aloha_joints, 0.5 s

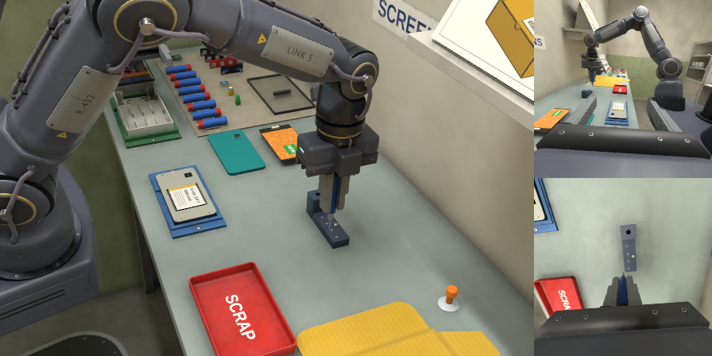R joints 25 26 12 91 -28 62 -78, 472 -369 91, 0 0 -100, 97 -23 0, 12. L joints 20 38 1 110 53 89 -148, 371 100 163, -21 -98 0, -98 21 0, 94. Torso joints 499. Base. Camera -14 -908 640, 46 68 -58, 83 -55 1
[0.350, 0.655, 0.025, 1.912, 0.925, 1.548, -2.584, 0.85, 0.433, 0.458, 0.210, 1.581, -0.496, 1.076, -1.360, 0.11, 0.499, 0.000, 0.000, 0.000]

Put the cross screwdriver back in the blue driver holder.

[0.350, 0.655, 0.025, 1.912, 0.925, 1.548, -2.584, 0.85, 0.257, 0.447, 0.094, 1.537, -0.427, 1.133, -0.634, 0.00, 0.499, 0.000, 0.000, 0.000]
